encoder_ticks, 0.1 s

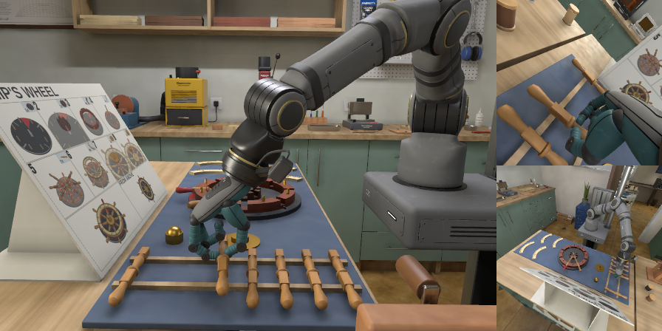R joints -63 49 -32 79 11 38 37, 488 338 34, -20 0 -98, 98 1 -20, 0, tips 15 30 90, 16 47 91, 6 37 53. Torso joints 578. Base. Camera 450 808 268, 1 -98 -21, -100 -2 1
1332,2605,1683,2946,2171,2479,2465,0,15,30,90,16,47,91,6,37,53,578,0,0,2048

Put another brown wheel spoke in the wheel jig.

1304,2519,1632,3020,2173,2491,2425,0,16,35,88,17,41,88,6,37,53,578,0,0,2048
